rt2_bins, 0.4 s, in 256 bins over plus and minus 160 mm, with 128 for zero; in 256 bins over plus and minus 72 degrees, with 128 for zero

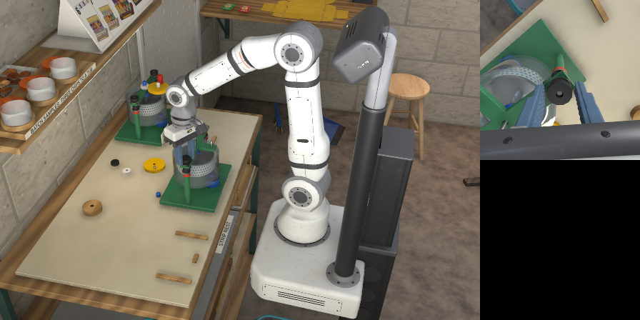R 431 -49 201, 1 0 -100, 49 87 0, 36. Base. Camera -54 1167 1166, 20 -78 -60, -97 -26 1

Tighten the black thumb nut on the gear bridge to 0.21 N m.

0 128 128 128 129 128 134 172 128 128 128
